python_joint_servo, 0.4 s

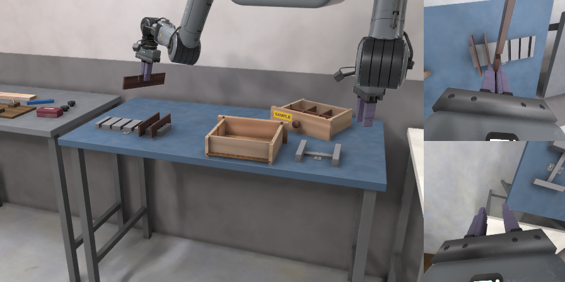R joints -48 8 -7 139 -23 -90 85, 157 -195 236, 1 0 -100, 79 61 0, 36. L joints -1 19 51 85 31 -97 -86, 224 710 241, -9 15 -98, 8 99 15, 7. Torso joints 766. Base. Camera -1108 -471 654, 78 50 -37, 54 -84 -1
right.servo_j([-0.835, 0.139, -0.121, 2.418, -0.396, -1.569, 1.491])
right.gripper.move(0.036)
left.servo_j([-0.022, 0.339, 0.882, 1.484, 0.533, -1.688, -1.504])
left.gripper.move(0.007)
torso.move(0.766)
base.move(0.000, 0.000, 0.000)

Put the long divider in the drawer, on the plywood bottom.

right.servo_j([-0.836, 0.139, -0.121, 2.417, -0.396, -1.566, 1.491])
left.servo_j([-0.214, 0.218, 0.646, 1.743, 0.567, -1.685, -1.461])
left.gripper.move(0.000)
